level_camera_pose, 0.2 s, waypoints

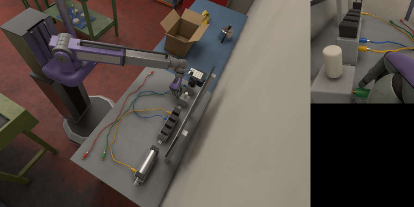R 281 1060 709, 36 85 -38, -71 0 -70, 3, tips 14 32 121, 15 67 123, 6 35 83, -8 31 74, -18 32 68. Base. Camera 1126, 8 86 51, 100 -10 0
R570765427536585462429500430003t500500500i500500500m500500500r500500500l500500500 B500500500

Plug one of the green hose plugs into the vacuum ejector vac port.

R570765427537585462429500430013t501493501i499504500m499501503r500501502l500501502
